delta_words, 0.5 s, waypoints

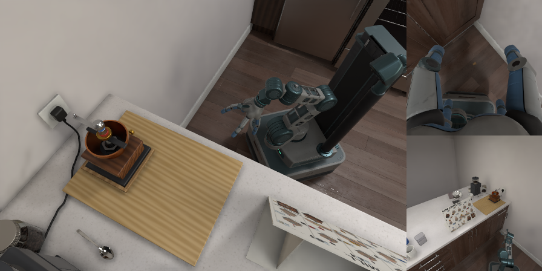R 182 1071 699, -44 90 -5, 35 22 91, 160, tips 0 -93 158, 94 0 158, 0 93 158, -94 0 158. Base. Camera 1699, 0 87 50, 100 -1 0

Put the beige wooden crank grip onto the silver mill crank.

R left 131 down 107 near 23 tipaway 3 cw 12 tipright 10i500500500m500500500r500500500
